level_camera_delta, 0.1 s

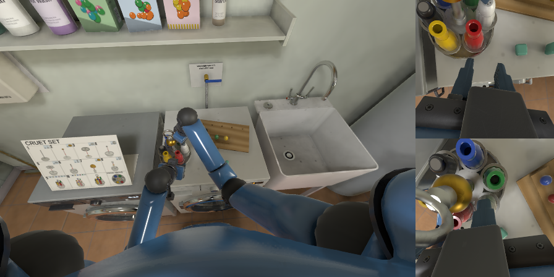R -128 649 421, -24 96 14, 53 1 85, 0. L -129 646 291, 10 81 58, 99 0 -16, 36. Base. Camera 812, 0 83 56, 100 0 0

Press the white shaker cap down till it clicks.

R500495499500500500500 L501499499500500500500 B500500500
